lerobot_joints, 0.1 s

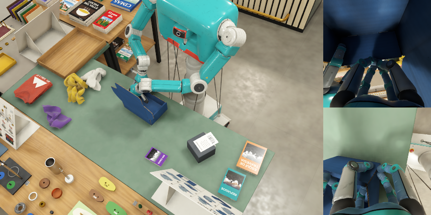R joints 25 27 -55 108 19 -87 -77, 381 -124 31, 33 5 -94, -74 63 -23, 16, tips 0 -21 121, 9 0 120, 0 9 120, -19 0 120. L joints 35 -5 -34 69 39 -62 -92, 466 -113 83, 19 -64 -74, 71 61 -35, 0, tips 0 3 122, 6 0 121, 0 -5 123, -6 0 124. Torso joints 544. Base. Camera 994 894 1501, -34 -46 -82, -72 69 -8
{"right_j1.pos": 25.0, "right_j2.pos": 26.5, "right_j3.pos": -55.0, "right_j4.pos": 108.0, "right_j5.pos": 19.4, "right_j6.pos": -86.8, "right_j7.pos": -77.0, "right_grip.pos": 13, "right_thumb_x.pos": 0.0, "right_thumb_y.pos": -20.7, "right_thumb_z.pos": 121.1, "right_index_x.pos": 9.2, "right_index_y.pos": 0.0, "right_index_z.pos": 119.6, "right_middle_x.pos": 0.0, "right_middle_y.pos": 8.8, "right_middle_z.pos": 119.8, "right_ring_x.pos": -18.6, "right_ring_y.pos": 0.0, "right_ring_z.pos": 120.2, "left_j1.pos": 35.4, "left_j2.pos": -5.0, "left_j3.pos": -33.7, "left_j4.pos": 69.1, "left_j5.pos": 39.1, "left_j6.pos": -62.0, "left_j7.pos": -92.4, "left_grip.pos": 0, "left_thumb_x.pos": 0.0, "left_thumb_y.pos": 2.6, "left_thumb_z.pos": 121.6, "left_index_x.pos": 5.9, "left_index_y.pos": 0.0, "left_index_z.pos": 121.3, "left_middle_x.pos": 0.0, "left_middle_y.pos": -5.2, "left_middle_z.pos": 123.4, "left_ring_x.pos": -6.4, "left_ring_y.pos": 0.0, "left_ring_z.pos": 123.8, "t1.pos": 543.8, "forward.pos": 0.0, "left.pos": 0.0, "turn_left.pos": 0.0}

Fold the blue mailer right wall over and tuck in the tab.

{"right_j1.pos": 25.3, "right_j2.pos": 26.7, "right_j3.pos": -54.7, "right_j4.pos": 107.5, "right_j5.pos": 19.5, "right_j6.pos": -86.4, "right_j7.pos": -77.3, "right_grip.pos": 8, "right_thumb_x.pos": 0.0, "right_thumb_y.pos": -16.6, "right_thumb_z.pos": 119.6, "right_index_x.pos": 3.3, "right_index_y.pos": 0.0, "right_index_z.pos": 116.6, "right_middle_x.pos": 0.0, "right_middle_y.pos": 2.9, "right_middle_z.pos": 116.8, "right_ring_x.pos": -14.1, "right_ring_y.pos": 0.0, "right_ring_z.pos": 118.2, "left_j1.pos": 35.5, "left_j2.pos": -5.5, "left_j3.pos": -34.1, "left_j4.pos": 66.1, "left_j5.pos": 39.1, "left_j6.pos": -61.4, "left_j7.pos": -93.1, "left_grip.pos": 0, "left_thumb_x.pos": 0.0, "left_thumb_y.pos": -19.1, "left_thumb_z.pos": 105.3, "left_index_x.pos": -26.0, "left_index_y.pos": 0.0, "left_index_z.pos": 95.8, "left_middle_x.pos": 0.0, "left_middle_y.pos": 28.8, "left_middle_z.pos": 93.8, "left_ring_x.pos": 28.5, "left_ring_y.pos": 0.0, "left_ring_z.pos": 93.4, "t1.pos": 543.2, "forward.pos": 0.0, "left.pos": 0.0, "turn_left.pos": 0.0}
